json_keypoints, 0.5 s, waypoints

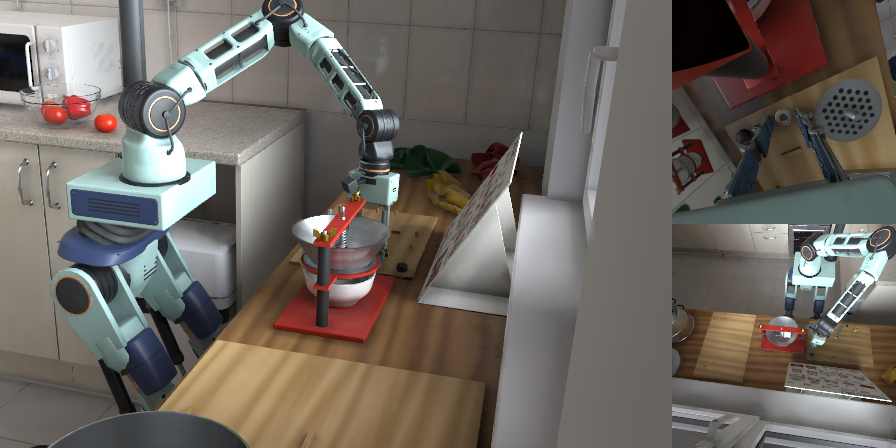R 487 65 31, -1 -8 -100, -99 17 0, 42. Base. Camera 794 -1444 663, -23 91 -34, 97 26 3
{"arm": {"points": [488.2, 74.7, 150.4, 516.9, 59.4, 30.8, 456.2, 69.7, 30.8]}, "base": [0.0, 0.0, 0.000]}

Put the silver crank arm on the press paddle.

{"arm": {"points": [489.2, 74.7, 149.3, 506.9, 61.3, 29.8, 468.2, 67.8, 29.8]}, "base": [0.0, -0.1, 0.000]}
